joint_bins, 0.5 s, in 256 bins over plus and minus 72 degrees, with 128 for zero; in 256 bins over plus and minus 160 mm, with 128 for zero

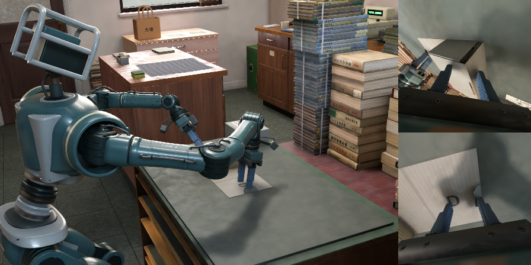R joints 75 40 -73 73 -97 102 46, 524 -272 35, -18 1 -98, -24 -97 3, 50. L joints 80 32 -85 85 104 -50 8, 543 4 81, 14 -68 -72, 65 61 -46, 50. Torso joints 248. Base. Camera -402 -1331 726, 54 77 -34, 80 -59 -5

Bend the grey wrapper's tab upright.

125 130 130 128 131 124 126 210 128 128 128 128 128 128 128 115 128 128 128 128
